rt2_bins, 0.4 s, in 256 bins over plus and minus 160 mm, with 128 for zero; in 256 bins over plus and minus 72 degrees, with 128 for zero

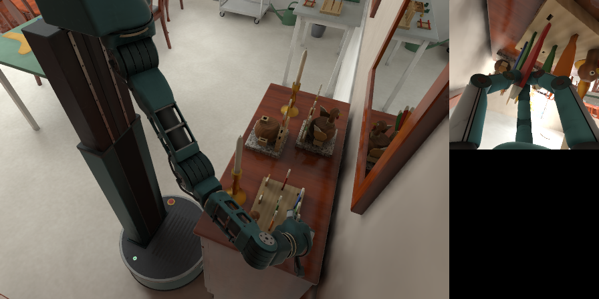R 605 -72 141, -3 79 -61, -100 -2 2, 1, tips 0 -14 151, 6 4 150, -5 3 151. Base. Camera 546 -511 899, -24 61 -76, 92 40 3

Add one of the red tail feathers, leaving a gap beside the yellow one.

0 118 136 175 113 95 145 201 128 130 126 126 127 125 130 127 125 128 128 128
